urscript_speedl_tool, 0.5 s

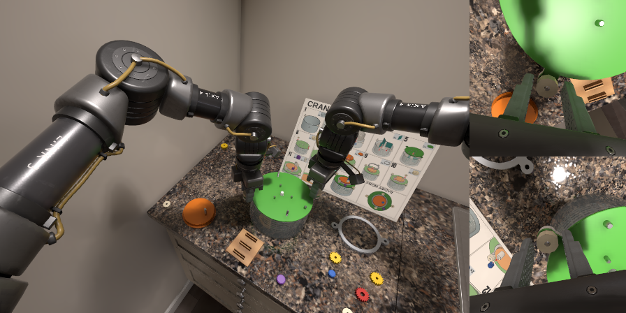R 253 547 424, 0 100 0, -71 0 -71, 35. L 38 548 415, 0 100 0, 26 0 -96, 35. Base. Camera 673, 0 69 72, 100 0 0

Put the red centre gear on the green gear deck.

speedl(in_tool([0.006, 0.014, -0.038, 0.00, 0.00, 0.00]), a=5) # right
rq_move(173) # right
speedl(in_tool([-0.001, 0.000, -0.057, 0.00, 0.01, 0.00]), a=5) # left
rq_move(152) # left
set_base([0.000, 0.000, 0.000])
